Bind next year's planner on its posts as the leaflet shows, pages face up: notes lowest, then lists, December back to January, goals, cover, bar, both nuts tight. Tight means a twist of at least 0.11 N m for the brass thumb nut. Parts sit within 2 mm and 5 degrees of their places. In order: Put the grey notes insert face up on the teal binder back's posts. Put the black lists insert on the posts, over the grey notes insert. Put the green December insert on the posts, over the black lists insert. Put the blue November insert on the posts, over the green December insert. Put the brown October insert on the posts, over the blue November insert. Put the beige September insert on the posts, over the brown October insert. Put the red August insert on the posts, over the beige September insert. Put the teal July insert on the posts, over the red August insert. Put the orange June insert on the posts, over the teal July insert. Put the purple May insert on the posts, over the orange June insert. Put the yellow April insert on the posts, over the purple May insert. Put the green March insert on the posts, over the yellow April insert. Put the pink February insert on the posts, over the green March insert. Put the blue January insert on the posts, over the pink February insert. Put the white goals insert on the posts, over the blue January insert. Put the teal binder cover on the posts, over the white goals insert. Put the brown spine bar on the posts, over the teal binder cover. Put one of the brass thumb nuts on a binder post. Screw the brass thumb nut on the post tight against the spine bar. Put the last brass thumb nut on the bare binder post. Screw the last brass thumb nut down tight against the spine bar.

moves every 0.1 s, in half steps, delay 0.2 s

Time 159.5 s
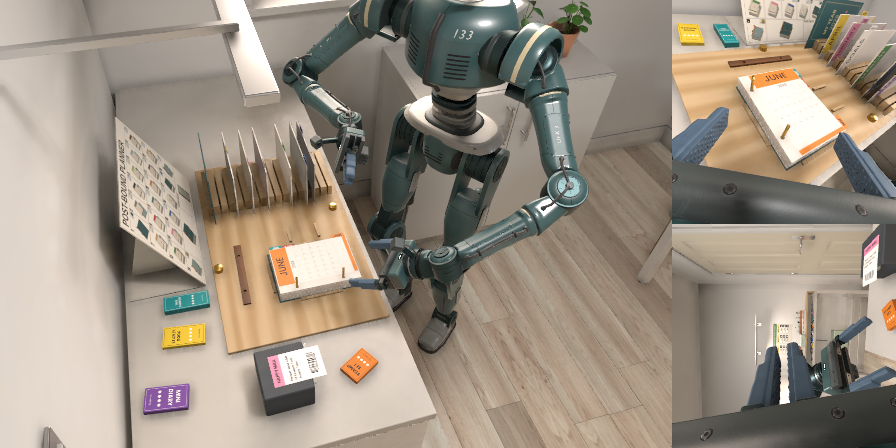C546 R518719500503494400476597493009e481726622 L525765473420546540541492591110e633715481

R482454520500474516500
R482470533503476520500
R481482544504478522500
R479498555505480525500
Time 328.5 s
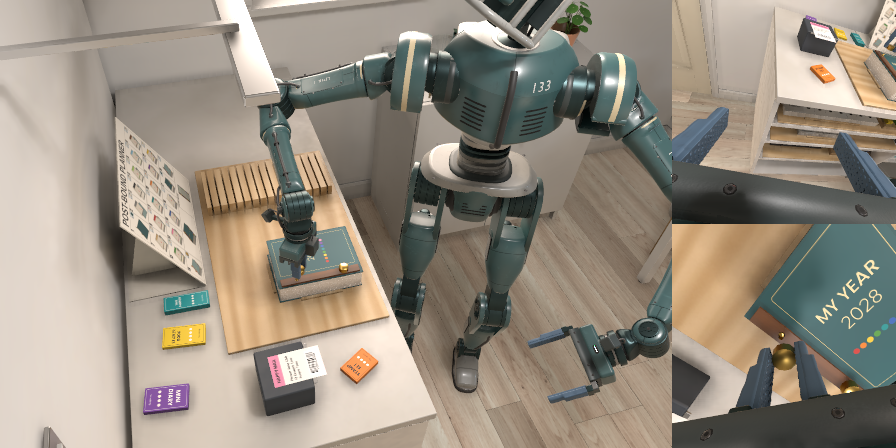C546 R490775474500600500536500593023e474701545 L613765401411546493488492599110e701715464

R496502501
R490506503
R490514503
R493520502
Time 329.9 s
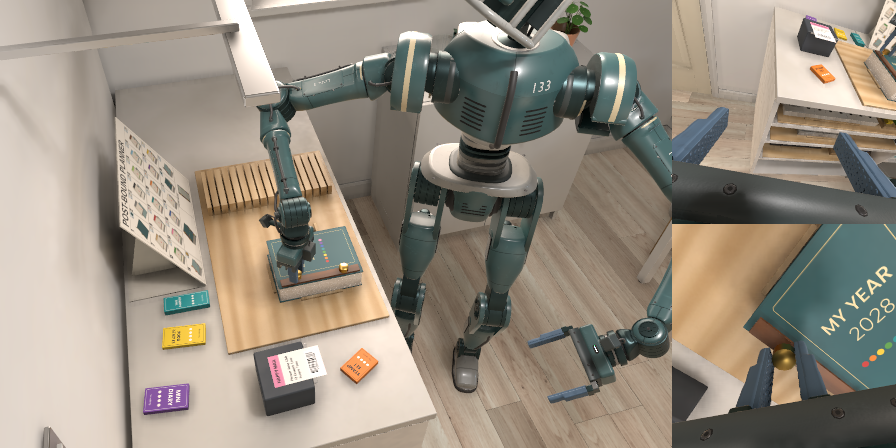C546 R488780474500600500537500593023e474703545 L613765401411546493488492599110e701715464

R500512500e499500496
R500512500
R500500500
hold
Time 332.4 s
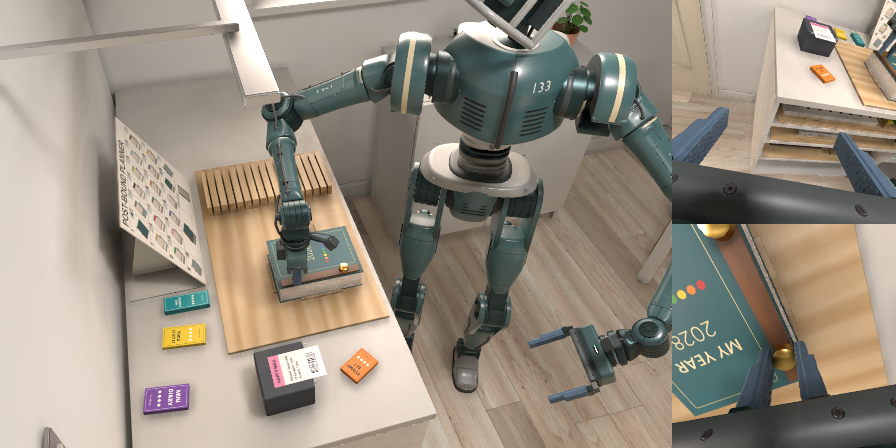C546 R488782474500600500489500401023e478713548 L613765401411546493488492599110e701715464

R497500501497610501500
R499500502497610501500
R499500502499602502510
R499500502499564502508e508512501
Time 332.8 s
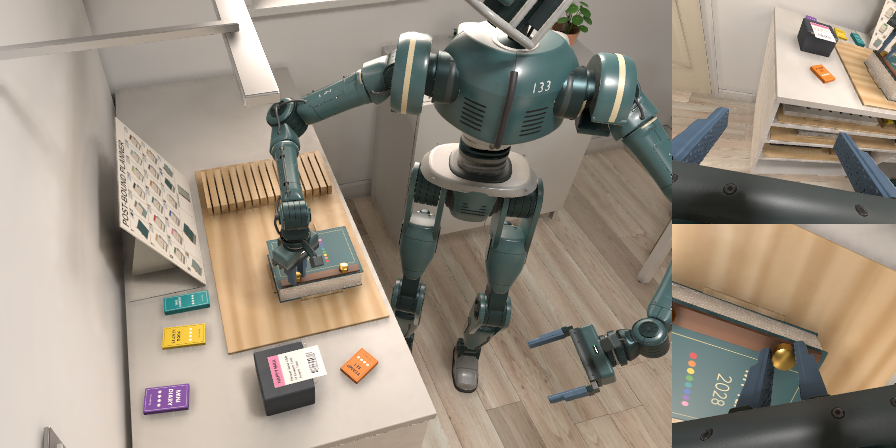C546 R488782474500600500421500438023e481718549 L613765401411546493488492599110e701715464

R500500500499524502500
R500500500500504500500
hold
hold
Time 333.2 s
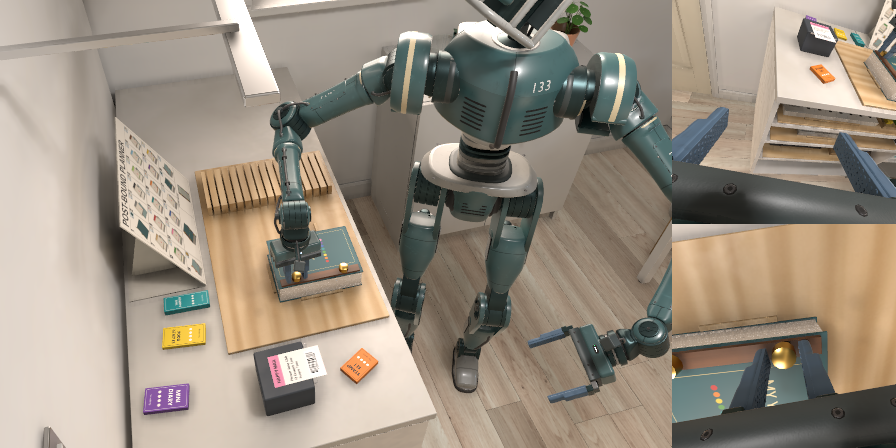C546 R488782474500600500407500464031e482720549 L613765401411546493488492599110e701715464

R500498500500484500500
R501498498500466500500
R501498498500432500500
R500500500500404500500
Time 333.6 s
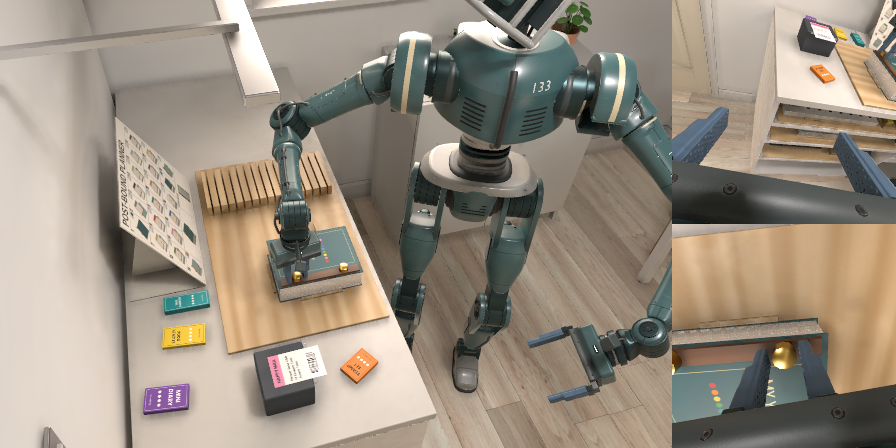C546 R488781474500600500412500453031e482719549 L613765401411546493488492599110e701715464

R500500500500388500500
R500500500501386498500
R500500500503386499500
R500500500502386501500
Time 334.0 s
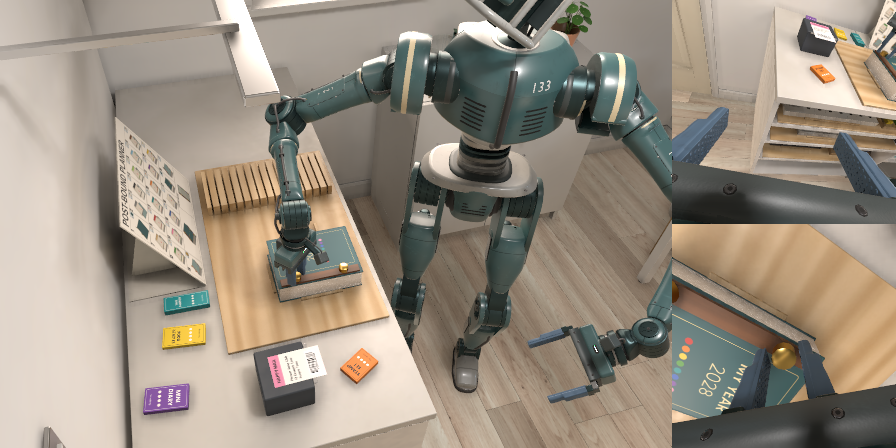C546 R488781474500600500468500405031e479714548 L613765401411546493488492599110e701715464

R502500501500384500500
R500498500500384500500
R500498500500386500500
R500500500502386501500
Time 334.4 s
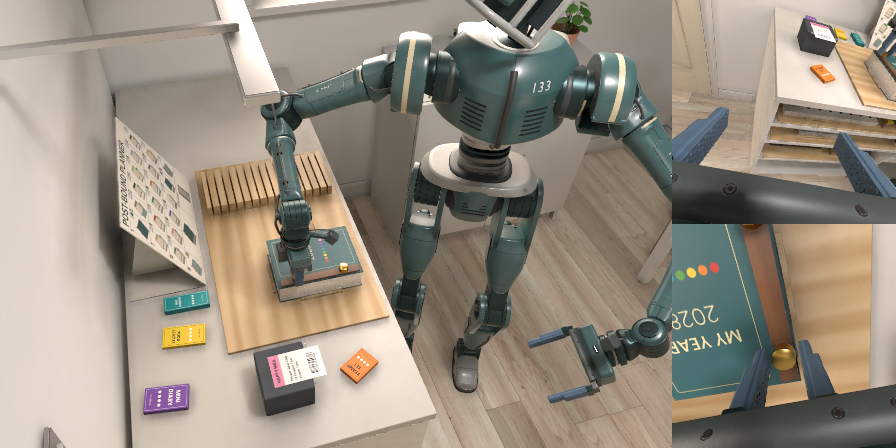C546 R488781474500600500549500413031e477710547 L613765401411546493488492599110e701715464

R500500500502386501500
R500500500502386501500
R500500500503386499500
R500500500503384499500
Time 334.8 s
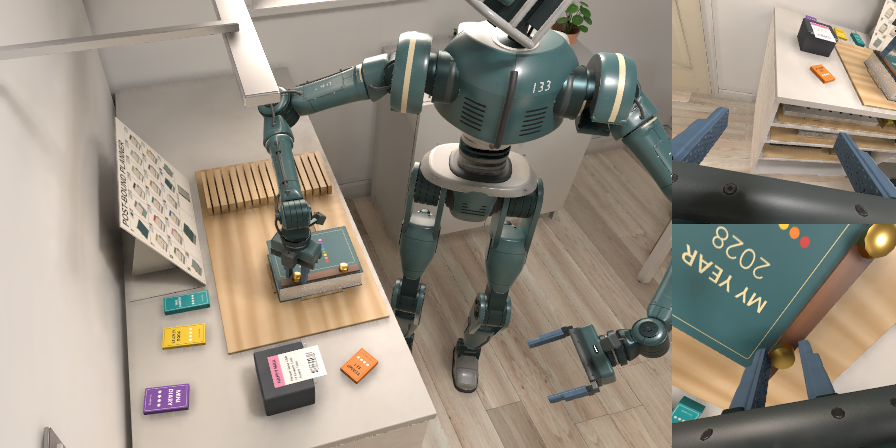C546 R488781474499600500597500477031e476707546 L613765401411546493488492599110e701715464

R500500500500386500500
R500500500500386500500
R500500500500386500500
R498500499502384501500
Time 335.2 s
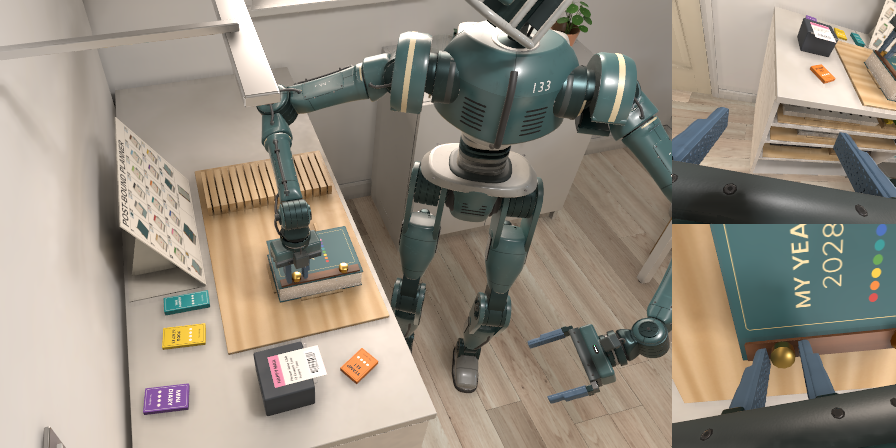C546 R488781474500600500583500556031e475705545 L613765401411546493488492599110e701715464

R500500500502384501500
R500500500500386500500
R500500500500386500500
R500500500502386501500
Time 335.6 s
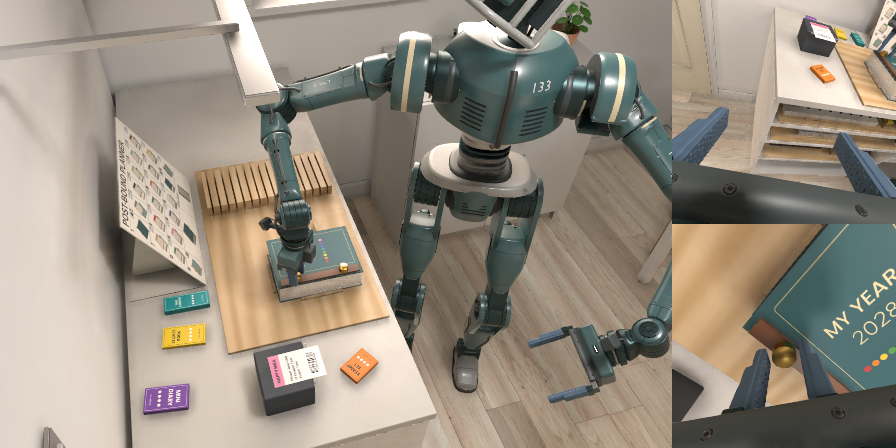C546 R488781474500600500514500599031e474703545 L613765401411546493488492599110e701715464

R500500500502386501500
R500500500500386500500
R500500500500384500500
R500500500502384501500
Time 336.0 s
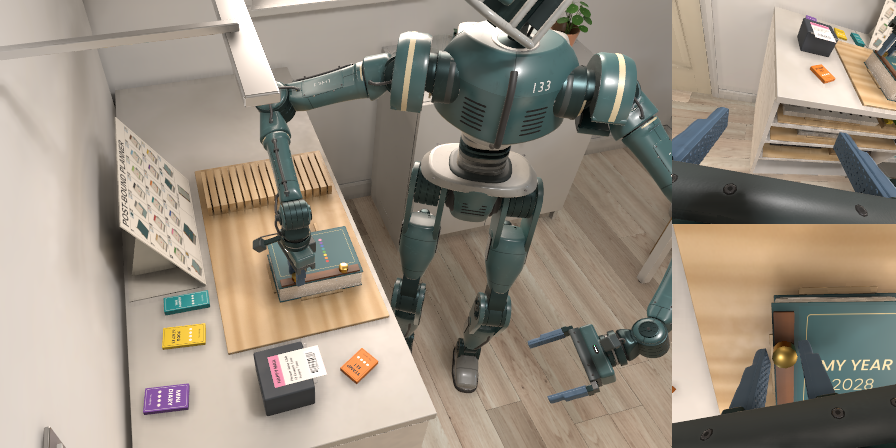C546 R488781474500600500436500577031e474702544 L613765401411546493488492599110e701715464

R500500500502386501500
R500500500500394500500
R500500500501432498500
R500500500501474498500
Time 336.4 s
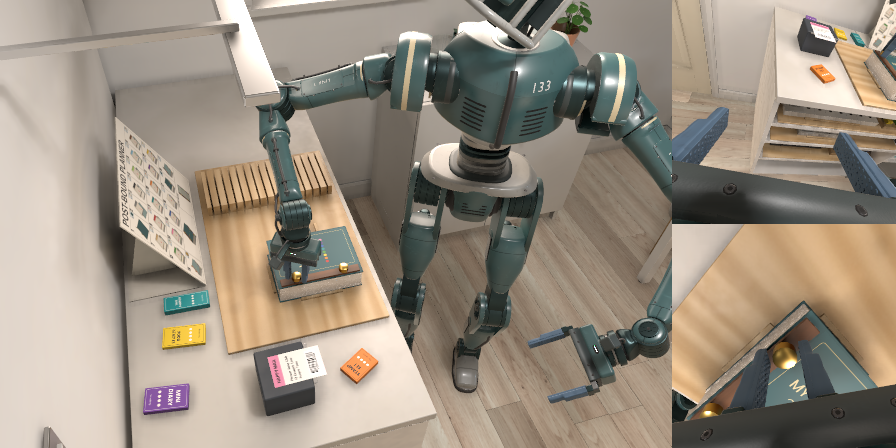C546 R488781474500600500400500507031e474701544 L613765401411546493488492599110e701715464

R500500500500496500500
R500500500500500500484
hold
R500500500
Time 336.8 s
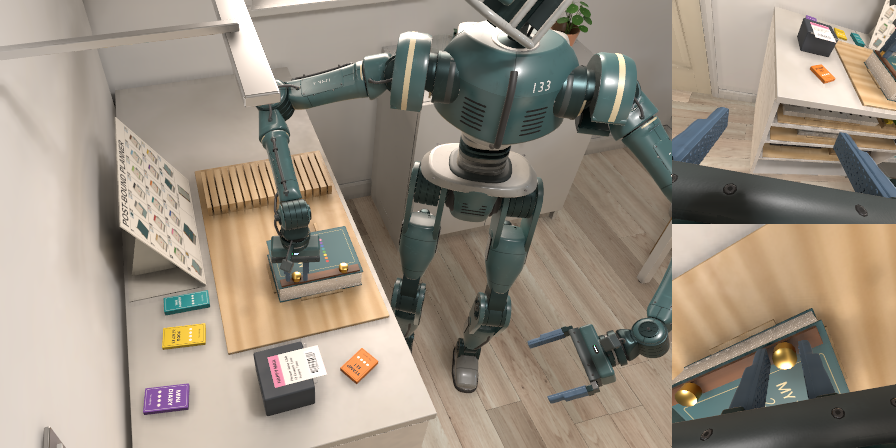C546 R488781474500600500400500495030e473701544 L613765401411546493488492599110e701715464

hold
hold
hold
R502500501500544500490
R502500501500588500500
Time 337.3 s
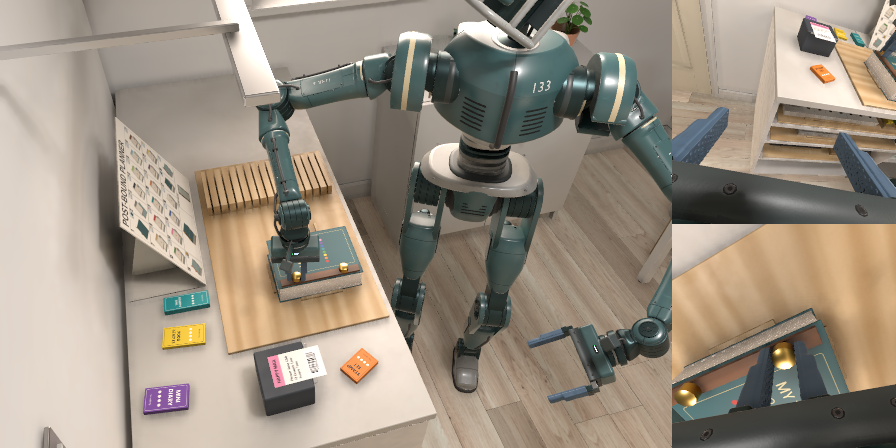C546 R488781474500600500400500495023e473701544 L613765401411546493488492599110e701715464

R502500501500608500500
R502500501498610499500
R502500501497612501500
R502500501500610500500
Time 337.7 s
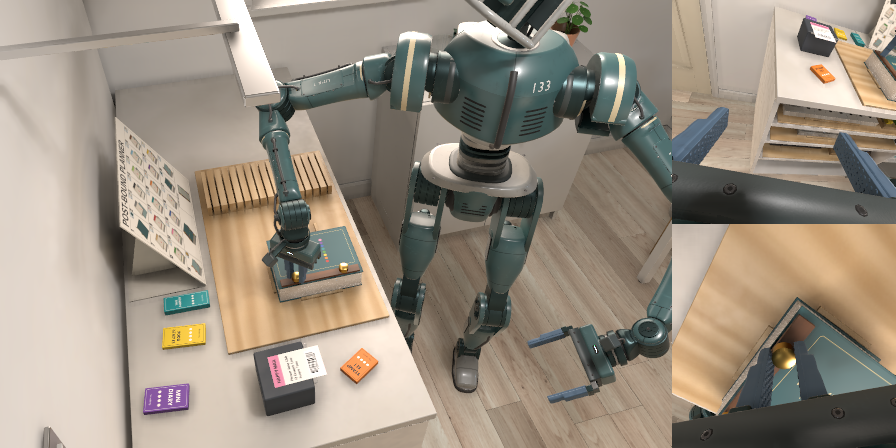C546 R488781474500600500420500561023e474701544 L613765401411546493488492599110e701715464

R502500501500610500500
R502500501498610499500
R503500499498610499500
R503500499498610499500
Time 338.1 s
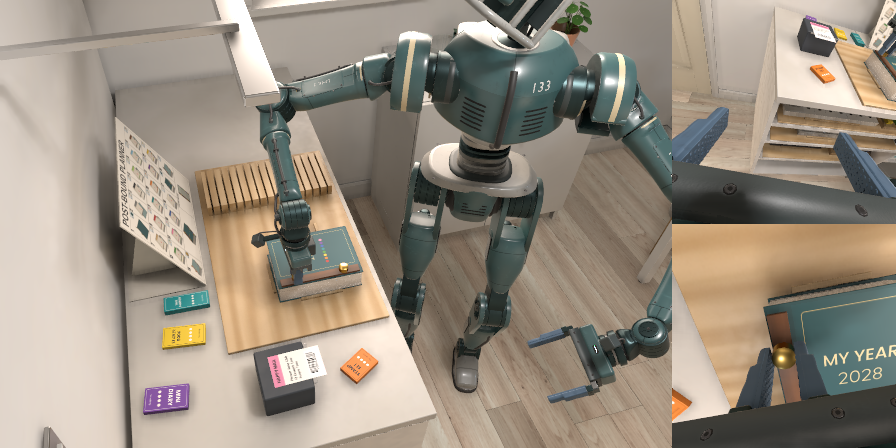C546 R488782474500600500498500600022e474703545 L613765401411546493488492599110e701715464

R503500499498610499500
R503500499498610499500
R503500499498610499500
R501500498498610499500
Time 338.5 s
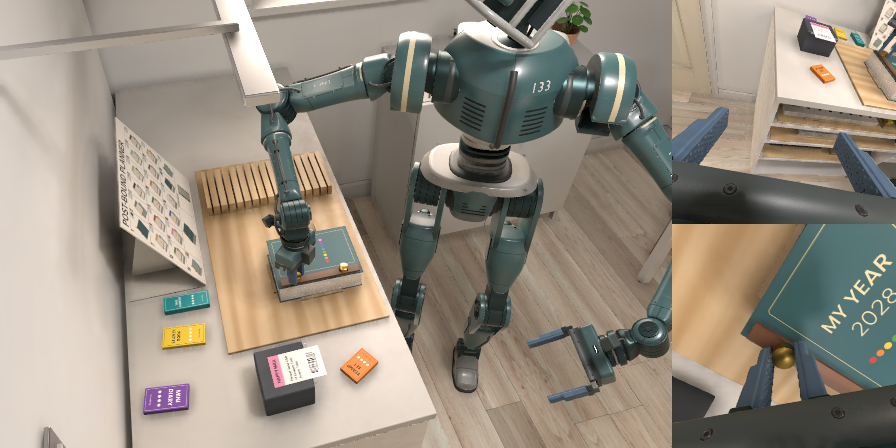C546 R488782474500600500563500578022e475705545 L613765401411546493488492599110e701715464

R501500498498610499500
R501500498497612501500
R501500498497612501500
R501500498497610501500e501504503
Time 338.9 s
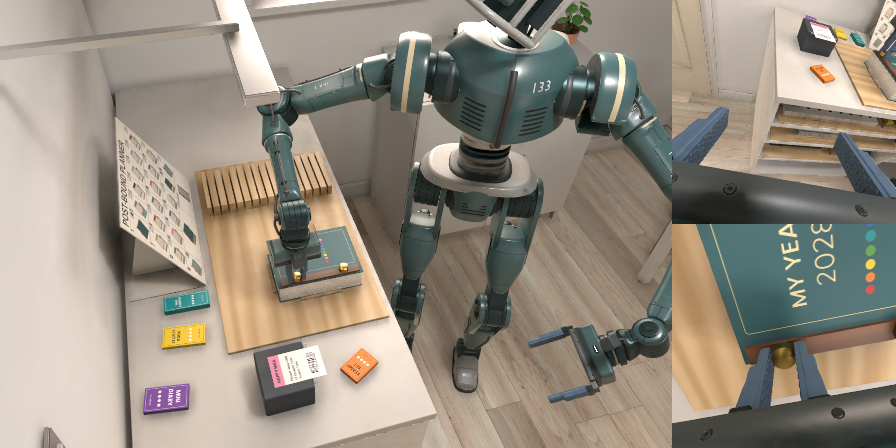C546 R488782474500600501600500509023e476707546 L613765401411546493488492599110e701715464

R501500498497610501500
R501500498498610499500
R501500498498610499500
R501500498498610499500
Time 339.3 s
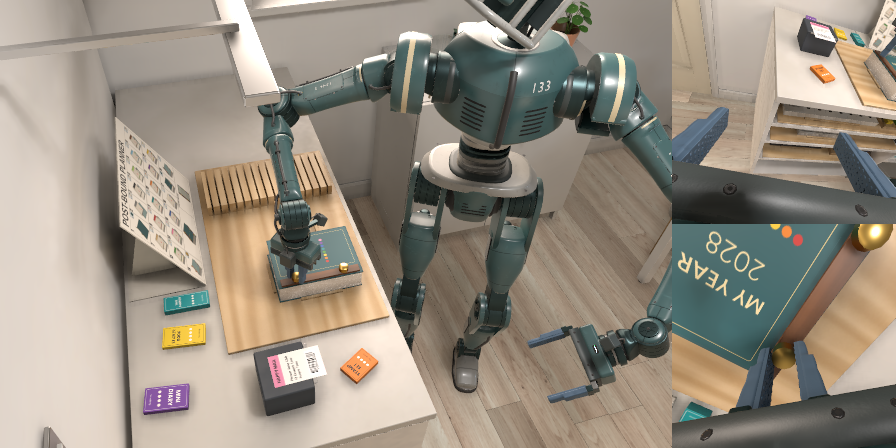C546 R488782474500600500576500435022e476708546 L613765401411546493488492599110e701715464

R501500498498610499500
R501500498498610499500
R501500498497610501500
R501500498497610501500
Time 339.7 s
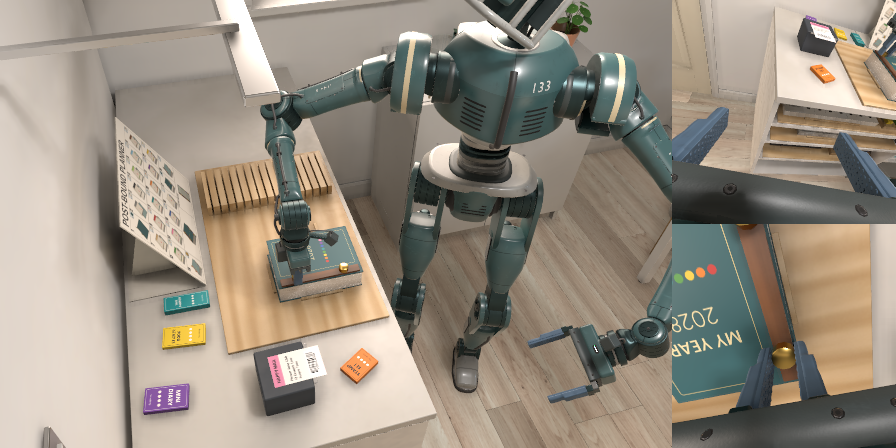C546 R488782474500600500506500400022e478712547 L613765401411546493488492599110e701715464

R501500498497610501500
R500500500498610499500
R500500500497610501500
R500500500497604501510
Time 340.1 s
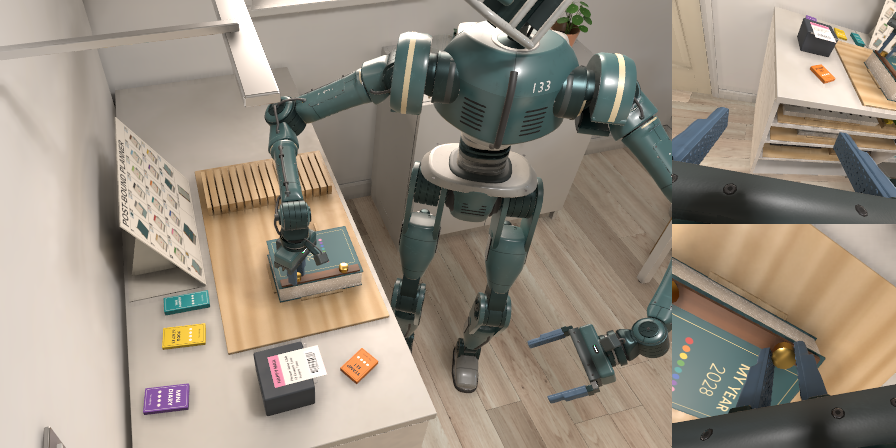C546 R488782474500600501433501426022e480717548 L613765401411546493488492599110e701715464

R500500500497566501509
R500502500500526500500
R500500500500504500500
R500500500
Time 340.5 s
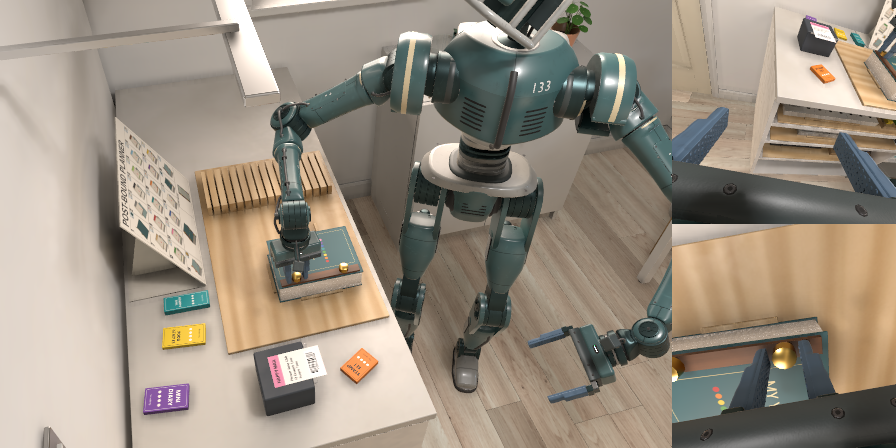C546 R488782474500600500405500467031e483721549 L613765401411546493488492599110e701715464

hold
hold
R500500500500486500500
R500500500500466500500
